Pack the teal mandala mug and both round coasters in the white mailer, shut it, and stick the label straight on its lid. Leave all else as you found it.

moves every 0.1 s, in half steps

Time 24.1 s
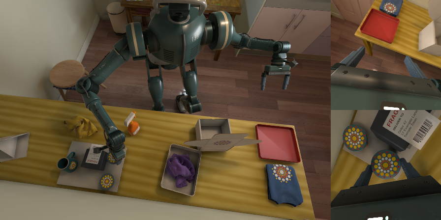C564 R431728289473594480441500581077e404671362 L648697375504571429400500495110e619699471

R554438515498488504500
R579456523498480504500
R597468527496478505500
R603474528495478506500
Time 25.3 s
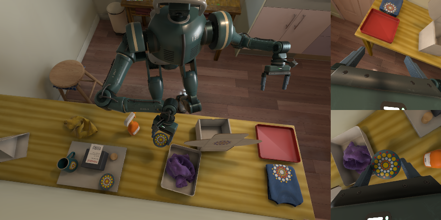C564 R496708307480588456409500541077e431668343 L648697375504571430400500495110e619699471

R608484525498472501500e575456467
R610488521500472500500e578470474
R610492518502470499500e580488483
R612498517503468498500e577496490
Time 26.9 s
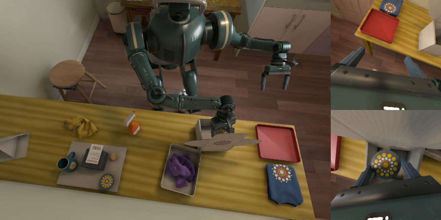C564 R571711316512594468406500465077e490662343 L648697375504571430400500495110e619699471

R498522507
R494548512502502499500
R494572509
R497588502
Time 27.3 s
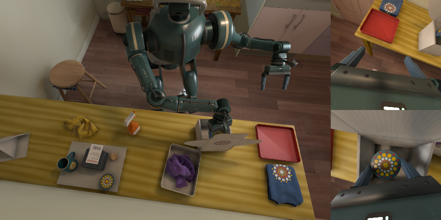C564 R570723317512594469406500465077e489667344 L648697375504571429400500495110e619699471

R500594500
R500590500
R500572500
R500550500
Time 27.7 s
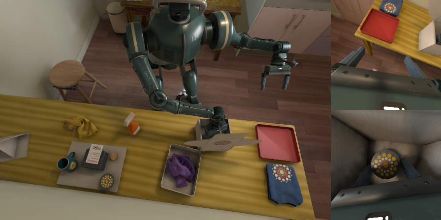C564 R570740317512594469406500465077e490676347 L648697375504571430400500495110e619699471

R500534500
R500524500
R501512502
R498512501500500500500
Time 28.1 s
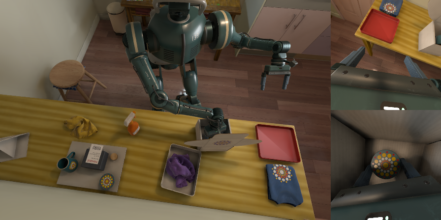C564 R570744317512594468406500465077e491678348 L648696375504571429400500495110e619699471

L502502499
hold
R500512500501500502511
R500506500
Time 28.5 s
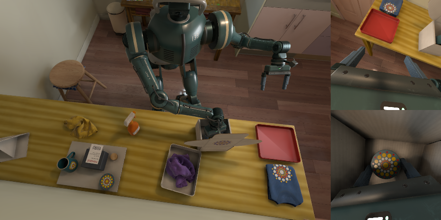C564 R570744317512594468406500465083e491678348 L648697375504571429400500495110e619699471

R498500501
R501498502
R501498502500500500500
hold
hold
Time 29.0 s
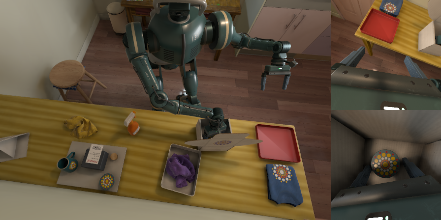C564 R570744317512594468406500465088e491678348 L648697375504571429400500495110e619699471

R500472500
R500442500e492466483
R500420500
R499408498
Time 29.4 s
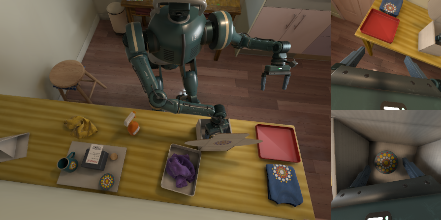C564 R570733317512594468406500465088e490672345 L648697375504571429400500495110e619699471

R497402500
R492404499
R464422495497504500500
R433444487493510498503
